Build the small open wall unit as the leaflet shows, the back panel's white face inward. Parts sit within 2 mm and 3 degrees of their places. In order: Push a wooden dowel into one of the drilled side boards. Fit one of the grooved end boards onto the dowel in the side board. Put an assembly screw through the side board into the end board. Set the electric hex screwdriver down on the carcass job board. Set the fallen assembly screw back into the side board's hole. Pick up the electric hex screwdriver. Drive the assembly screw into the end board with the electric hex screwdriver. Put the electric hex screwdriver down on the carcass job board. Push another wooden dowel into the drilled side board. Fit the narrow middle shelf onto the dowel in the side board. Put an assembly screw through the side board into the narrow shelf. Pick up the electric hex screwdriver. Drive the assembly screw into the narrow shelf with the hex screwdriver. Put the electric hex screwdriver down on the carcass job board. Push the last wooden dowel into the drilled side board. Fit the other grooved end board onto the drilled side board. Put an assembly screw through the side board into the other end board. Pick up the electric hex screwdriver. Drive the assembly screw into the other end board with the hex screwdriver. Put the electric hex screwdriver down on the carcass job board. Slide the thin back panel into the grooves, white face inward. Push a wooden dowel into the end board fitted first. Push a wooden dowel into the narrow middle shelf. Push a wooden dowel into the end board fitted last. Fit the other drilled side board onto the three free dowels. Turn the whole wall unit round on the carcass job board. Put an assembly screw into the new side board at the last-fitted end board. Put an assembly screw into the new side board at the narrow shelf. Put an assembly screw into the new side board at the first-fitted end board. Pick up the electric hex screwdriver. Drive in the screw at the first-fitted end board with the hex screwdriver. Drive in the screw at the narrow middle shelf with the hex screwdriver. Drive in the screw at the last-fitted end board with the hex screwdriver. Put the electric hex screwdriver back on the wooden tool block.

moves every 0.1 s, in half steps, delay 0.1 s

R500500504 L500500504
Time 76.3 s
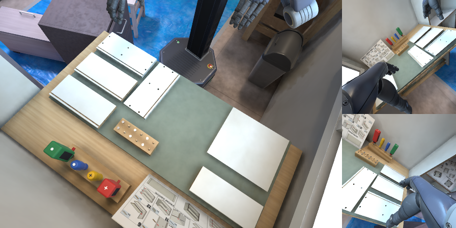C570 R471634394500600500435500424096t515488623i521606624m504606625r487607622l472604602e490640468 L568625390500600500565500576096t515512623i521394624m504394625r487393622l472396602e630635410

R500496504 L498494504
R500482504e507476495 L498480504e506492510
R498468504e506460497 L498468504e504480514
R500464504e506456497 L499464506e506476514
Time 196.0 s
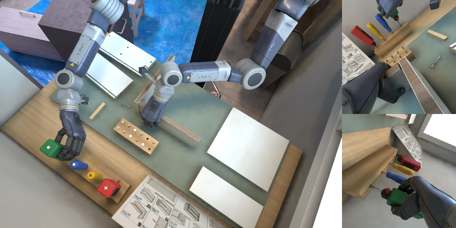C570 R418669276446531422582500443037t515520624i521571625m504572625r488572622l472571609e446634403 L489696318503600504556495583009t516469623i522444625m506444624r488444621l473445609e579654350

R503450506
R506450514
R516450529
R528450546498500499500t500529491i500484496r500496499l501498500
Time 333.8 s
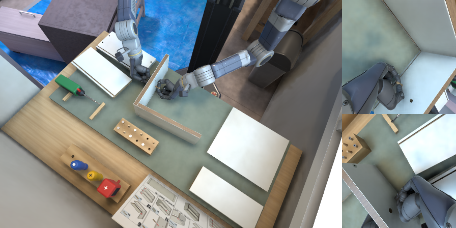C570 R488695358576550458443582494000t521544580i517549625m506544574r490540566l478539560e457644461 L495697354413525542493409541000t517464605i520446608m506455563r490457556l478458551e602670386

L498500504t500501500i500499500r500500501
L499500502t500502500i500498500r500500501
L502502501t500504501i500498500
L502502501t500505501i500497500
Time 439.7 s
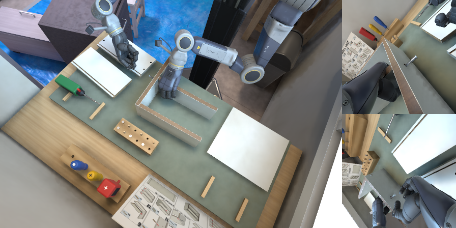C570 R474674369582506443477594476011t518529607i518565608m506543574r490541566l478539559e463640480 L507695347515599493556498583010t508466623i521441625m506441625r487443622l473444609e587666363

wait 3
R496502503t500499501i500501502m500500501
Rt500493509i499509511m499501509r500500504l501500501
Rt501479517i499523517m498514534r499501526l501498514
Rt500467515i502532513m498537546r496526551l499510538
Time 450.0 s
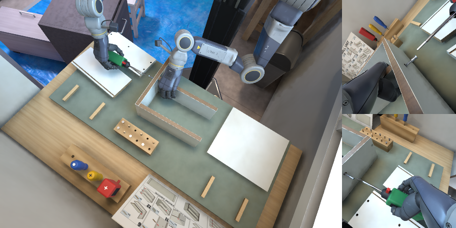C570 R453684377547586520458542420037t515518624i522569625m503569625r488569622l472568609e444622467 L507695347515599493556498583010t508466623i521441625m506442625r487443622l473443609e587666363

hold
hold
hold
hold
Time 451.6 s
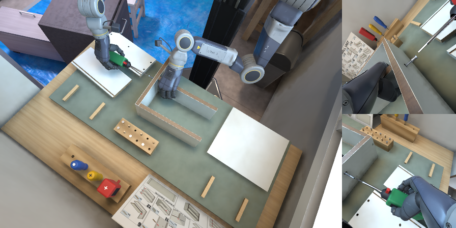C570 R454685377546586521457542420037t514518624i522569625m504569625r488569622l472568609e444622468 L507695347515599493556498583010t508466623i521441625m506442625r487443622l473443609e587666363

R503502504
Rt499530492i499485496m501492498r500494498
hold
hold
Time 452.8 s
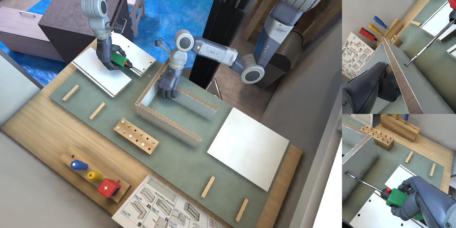C570 R455685377546587521456542420037t515518624i521569625m504569626r487569622l472568609e444622468 L507695347515599493556498583010t508466623i521441625m506442625r487443622l473443609e587666363

hold
hold
Lm499513494l500502499
hold
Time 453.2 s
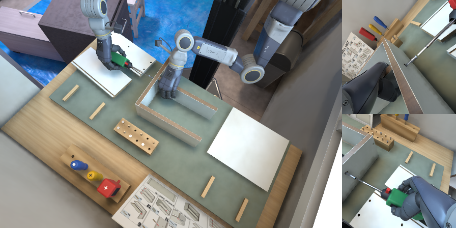C570 R455685377546587520456542420037t515518624i521569625m504569626r487569622l472568609e444622468 L507695347515599493556498583010t508466623i521441625m506441625r487443622l472443609e587666363

hold
hold
R499500502
R502500501
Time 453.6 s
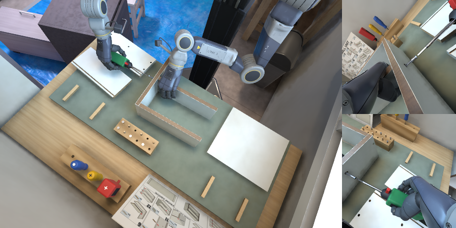C570 R455685377546587520456542420037t515518624i521569625m504569626r487569622l472568609e444622468 L507695347514599493556498583010t508466623i521441625m505442625r487443622l472444609e587666363

hold
R502500501
R503500499
R503500499
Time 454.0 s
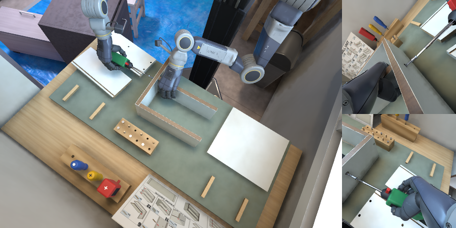C570 R456685377546587521457542420037t515518624i521569625m504569626r487569622l472568609e444623467 L507695347514599493556498583010t508466623i521441625m505442625r487443622l472444609e587666363

R503500499
R503498499
R503498499 Ll502502500
R504498497
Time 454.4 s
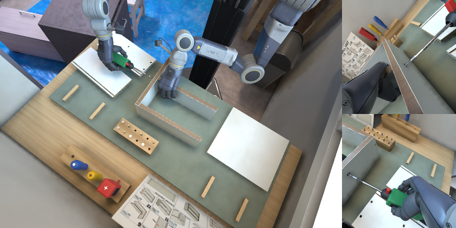C570 R457685376546587521456542420037t514518624i521569625m504569626r487569622l472568609e444623467 L507695347515599493556498583010t508466623i521441625m505442625r487443622l472444609e588666363

R505498498
R506498497t501530492r501494498
R508498497
R509500496 L498506504
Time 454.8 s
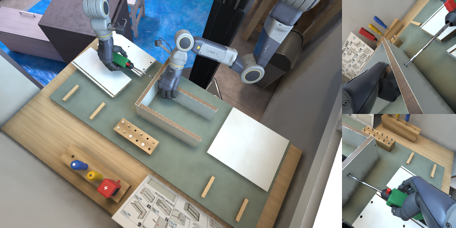C570 R457685376545587521456542420037t513518624i521569625m504569626r487569622l472569609e444623466 L507695347515599493556498583010t508466623i521441625m505442625r487443622l473444610e588666363

hold
R510500498
hold
hold
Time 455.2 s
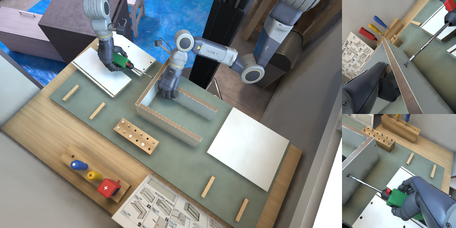C570 R457685375545587520456541420037t513518624i521569625m504569626r487569622l472569609e444623466 L507695347515599493556498583010t508466623i521441625m505442625r487443622l473444610e588666363

Rt503530492
hold
Ll500502499
hold
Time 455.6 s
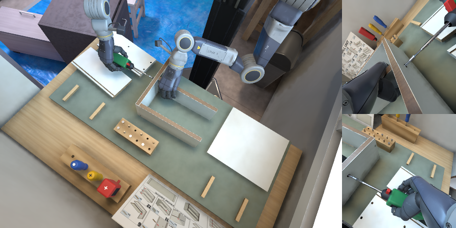C570 R457685375545587520456541420037t513518624i521569625m504569626r487569622l472569609e444623466 L508695347515599493556498583010t508466623i521441625m505442625r487443622l473443610e588666363

hold
hold
hold
R507500499 L497506505497502501500
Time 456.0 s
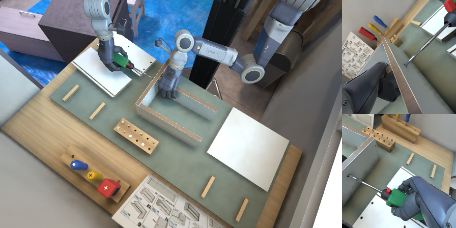C570 R458685375545587520456541420037t514518624i521569625m504569626r487569622l472568609e444623466 L508695347515599493556497583010t508466623i521441625m505442625r487443622l472443609e588666363

L497506505495502502500
R507500499
R508500497t504531492r501495498 L497506505497502501500
hold
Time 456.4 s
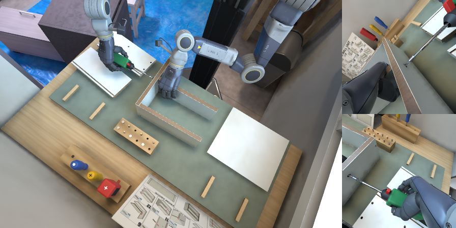C570 R458685375545587520456541420037t514517624i521569625m504569625r487569622l472568609e444623466 L508695347514599491556499583010t508466623i521442625m505442625r487443622l472443609e588666364

hold
R510500498
hold
R510500498
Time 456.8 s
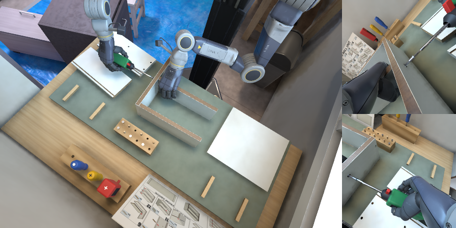C570 R458685375545587520456541420037t514517625i521568625m504569625r488569621l472568609e444623466 L508695347514599491556500583010t508466623i521442625m505442625r487443622l472443609e588666364

hold
R511500497r500496499
hold
hold
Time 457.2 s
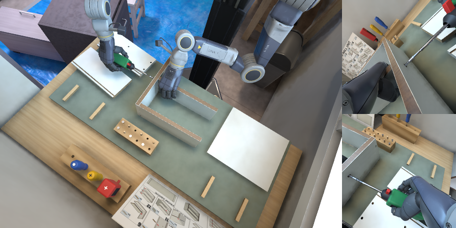C570 R458685375545587520456541420037t513517625i521568625m504569625r487569621l472568609e444623466 L508695347514599491556500583010t508466623i521442625m505442625r487443622l472443609e588666364

R510500498
Rt505531491
R510500498
hold
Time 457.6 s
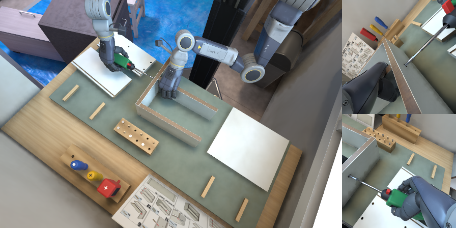C570 R458685375544587520456541420037t513517624i521568625m504569625r487569621l472568609e444623466 L508695347514599491556500583010t508466623i521442625m505442625r487443622l472443609e588666364

hold
hold
hold
hold
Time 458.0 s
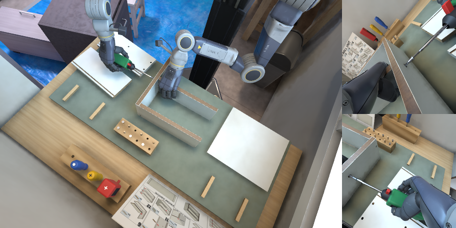C570 R458685375544587520456541420037t514517624i521568625m504569625r487569621l472568609e444623466 L508695347514599491556500583010t508466623i521442625m505442625r487443622l472443609e588666364

Rt506531491
hold
hold
R508500497
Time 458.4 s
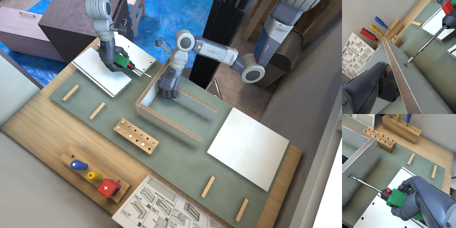C570 R458685375544587520456541420037t514517625i521568625m504569625r487569621l472568609e444623466 L508695347514599491556500583010t507466623i521442625m505442625r487443622l472443609e588666364

R508498497
L497506505497502501500
R510500498
R510500498503500499500
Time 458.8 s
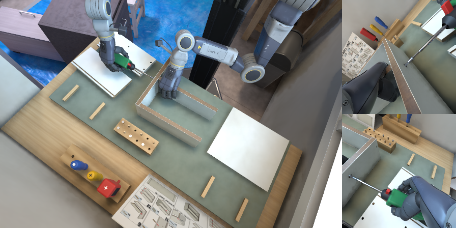C570 R459685374544587520456541420037t514517625i521568625m504569625r487569621l472568609e444623465 L508695347513599491556500583010t507466623i521442625m505442625r487443622l472443609e589666364

hold
hold
R510498498
hold
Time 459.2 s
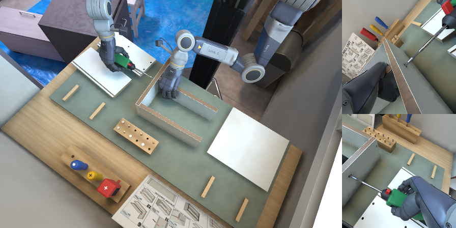C570 R459685374543588520455541420037t514517625i521568625m504569625r487569621l472568609e443623465 L508695347513599491555500583010t507466623i521442625m505442625r487443622l472443609e589666364

Lm500512495r500506498l501503499
R509500496
hold
hold
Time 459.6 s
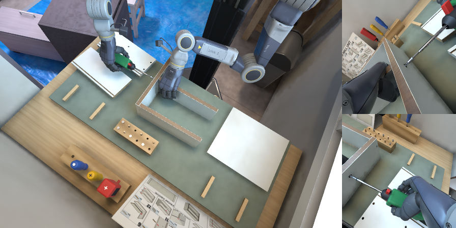C570 R459684374543588521455541420037t514517625i521568625m504569625r487569621l472568609e443623465 L508695347513599491555500583010t507467623i520442625m506442625r486443622l472443609e589666364

R510498498
Rt507531491i499486496m500493498l500499500
hold
R510500498
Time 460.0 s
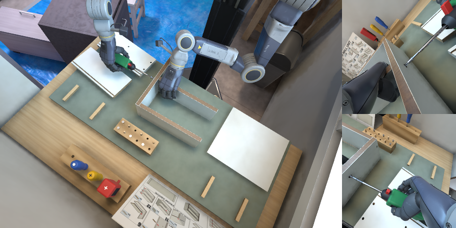C570 R459684374543588521455541420037t514517625i520568625m504569625r487569621l472568609e443623465 L508695347513599491555500583010t507467623i520442625m506442625r486443622l472443609e589666364

hold
hold
hold
hold
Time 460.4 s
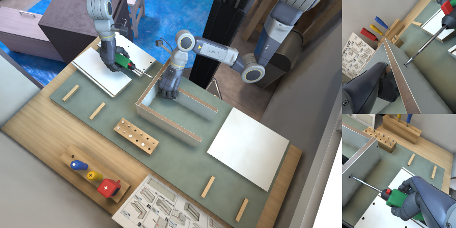C570 R459684374543588521455541420037t514517625i520568625m504569625r487569621l472568609e443623465 L508695347513599491555500583010t507467623i520442625m506442625r486443622l472443609e589666364

hold
hold
hold
hold
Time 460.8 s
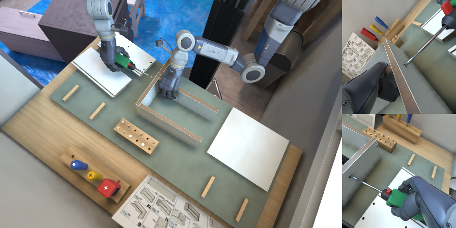C570 R459684374543588521455541420037t514517625i520568625m504569625r487569621l472568609e443623465 L508695347513599491555500583010t507467623i520442625m506442625r486443622l472443609e589666364

hold
R508500497 L496506507496502500500
hold
R510500498
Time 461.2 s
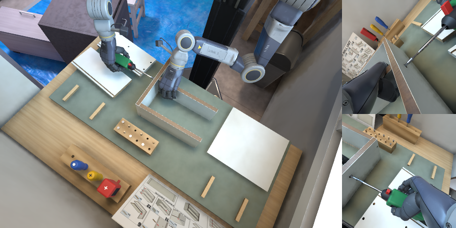C570 R459684374543588521455541420037t514517625i520568625m504569625r487569621l472568609e443623465 L508695347514599490555501583010t507467623i520442625m506442625r486443622l472443609e589666364

R510500498
hold
hold
hold
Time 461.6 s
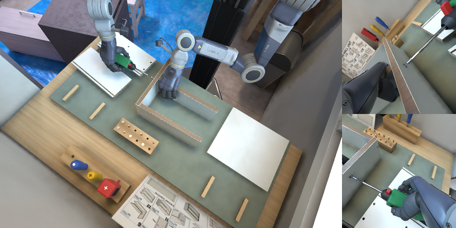C570 R459684374543588520455541420037t514517625i520568625m504569625r487569621l472568609e443623465 L508695347513599490555501583010t507467623i520442625m506442625r486443622l472443609e589666364

R510498498
hold
R508500497
R509500496t508532491r500497500
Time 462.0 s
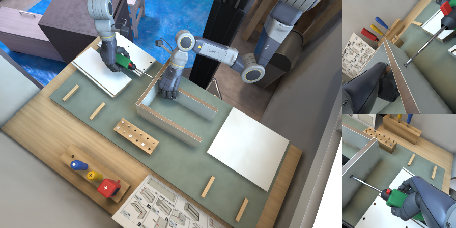C570 R460684374543588520455541420037t514517625i520568625m504569625r487569621l472568609e443623465 L508695347514599490555501583010t507467623i520442625m506442625r486443622l472443609e589666364

hold
R510500498502500496500
hold
R511500497
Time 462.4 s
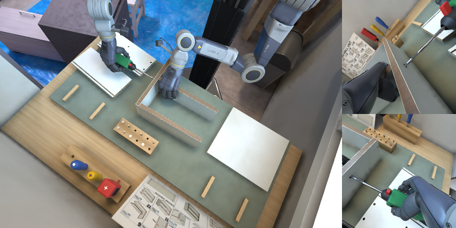C570 R460684374543588521455541420037t514517625i520568625m504569625r487569622l472568609e443623464 L508695347513599490555501583010t507467623i520442625m506442625r486443622l472443609e589666364

hold
hold
hold
hold
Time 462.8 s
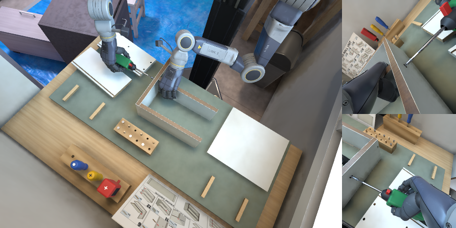C570 R460684374543588521455541420037t514517625i520568625m504569625r487569622l472568609e443623464 L508695347514599491555500583010t507467623i520442625m506442625r486443622l472443609e589666364

hold
hold
hold
Ri501487497r501496499l499498500 L495506509495504502500
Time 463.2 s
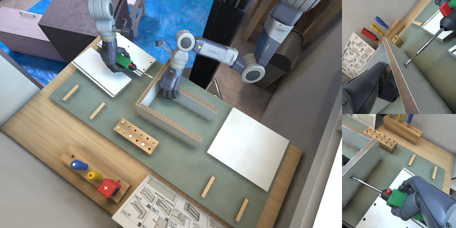C570 R460684374543588521455541420037t514517625i520568625m504569625r487569622l472568609e443623464 L508695347514599491555500583010t507467623i520442625m506442625r486443622l472443609e589666364

hold
hold
L495506509495502502500
R508500497e489492478
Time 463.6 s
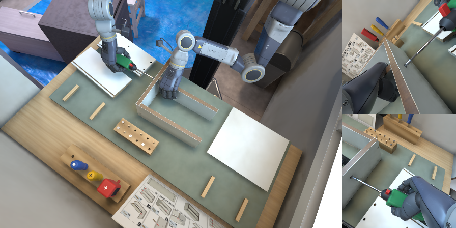C570 R460684374543588521455541420037t514517625i521568625m504569625r487569622l471568609e443623464 L508695347513599490555501583010t507467623i520442625m506442625r486443622l472443609e589667364

hold
R510498498
hold
hold
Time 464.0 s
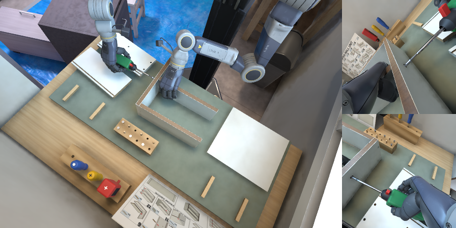C570 R460684373543588521455541420037t514517625i521568625m504569625r487569622l471568609e443622464 L508695347513599489555502583010t507467623i520442625m506442625r486443622l472443609e589667365

Rl501498500
hold
R511500497
hold
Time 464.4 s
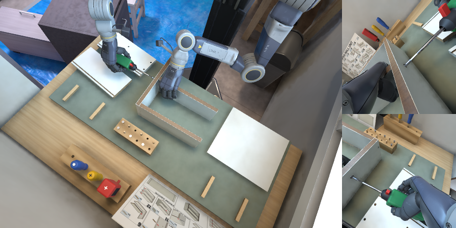C570 R460684373543588521455541420037t514517625i521568625m504569625r487569622l472568610e443622464 L508695347513599489555502583010t507467623i520442625m506442625r486443622l472443609e589667365

hold
hold
hold
hold
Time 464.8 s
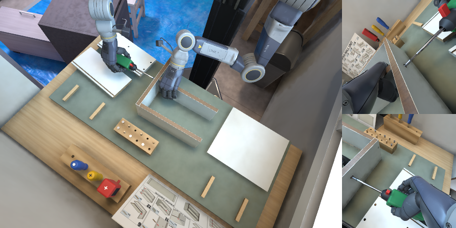C570 R460684373543588521455540420037t514517625i521568625m504569625r487569622l472568610e443622464 L508695347513599489555502584010t507467623i520442625m506442625r486443622l472443609e589667365

hold
hold
hold
hold
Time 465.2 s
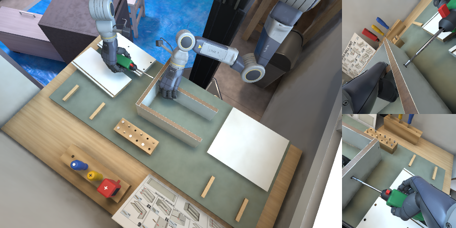C570 R461684373543588520455540420037t514517625i521568625m504569625r487569621l472568610e443622464 L508695347513599489555502584010t507467623i520442625m506442625r486443622l472443609e589667364

hold
R508500497t509532490m500494498
Rt510545483i499480494m500490497r500495499l501497500
Rt510551477i499477492m501488496r500494499
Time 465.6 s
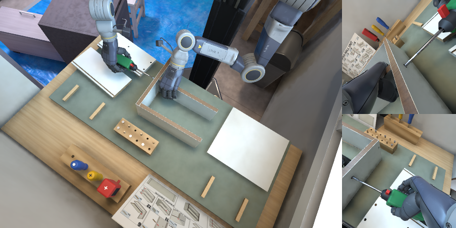C570 R461684373543588521455540420037t514517625i521568625m504569625r487569621l472568610e443622464 L508695347513599489555502584010t507467623i520442625m506442625r486443622l472443609e589667364

R510498498t510551476i499476491m501488496
hold
Rr501493498l500497499 Lt512452471i499526487m499512494r501507497
R508500497
